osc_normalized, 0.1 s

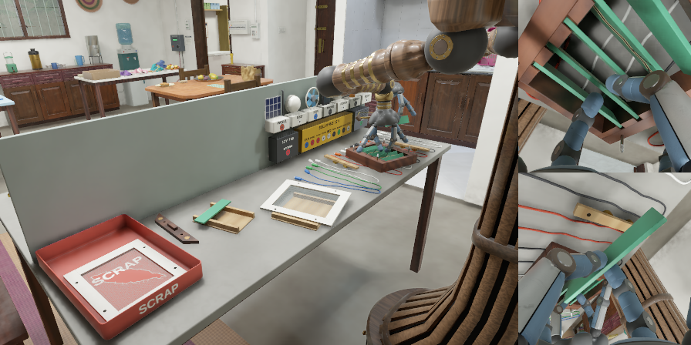R 572 -498 948, -42 12 -90, -87 24 44, 2, tips 0 -10 178, 125 0 173, 0 12 178, -133 0 169. L 492 -263 863, -14 4 -99, 96 -24 -14, 12, tips 0 16 179, 146 0 157, 0 -16 179, -140 0 163. Base. Camera -245 1143 1397, 69 -61 -39, -67 -74 -3

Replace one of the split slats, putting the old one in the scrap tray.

[0.000, 0.000, 0.000, 0.000, 0.000, 0.000, 1.00, 0.000, 0.000, 0.000, 0.000, 0.000, 0.000, 0.000, 0.000, 0.000, 0.000, 0.000, 0.000, -0.017, 0.002, -0.039, 0.000, 0.000, 0.000, 0.87, 0.000, 0.000, 0.000, 0.000, 0.000, 0.000, 0.000, 0.000, 0.000, 0.000, 0.000, 0.000, 0.000, 0.000, 0.000]
